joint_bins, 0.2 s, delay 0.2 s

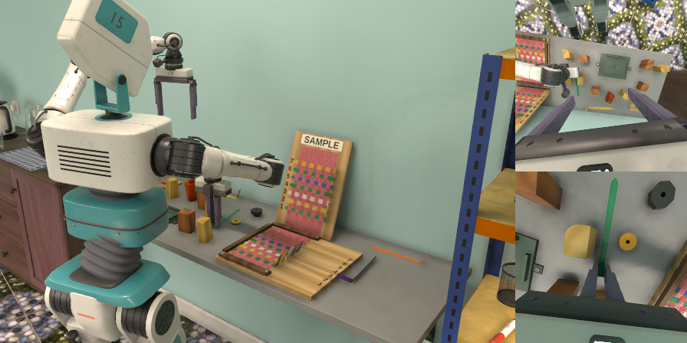R joints 67 28 -83 96 -111 88 71, 447 -103 25, 0 0 -100, -8 -100 0, 15. L joints 132 8 -115 60 -46 98 -134, 504 66 407, 0 0 -100, 0 100 0, 128. Torso joints 388. Base. Camera -1012 -879 816, 87 36 -34, 38 -92 -1

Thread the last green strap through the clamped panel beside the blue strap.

139 140 137 142 142 140 119 20 128 128 128 127 128 128 128 255 128 128 128 128
